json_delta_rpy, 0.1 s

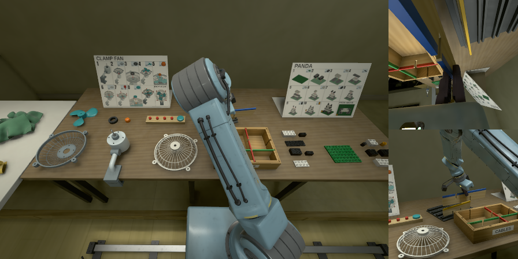R 600 19 134, 11 -40 -91, 99 16 5, 4. Camera 17 186 674, 65 1 -76, 2 -100 0

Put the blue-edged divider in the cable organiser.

{"arm": {"position": {"x": -23.4, "y": -10.9, "z": -1.1}, "rotation": {"roll": -0.3, "pitch": 0.5, "yaw": -1.3}, "grip": 0.00}}
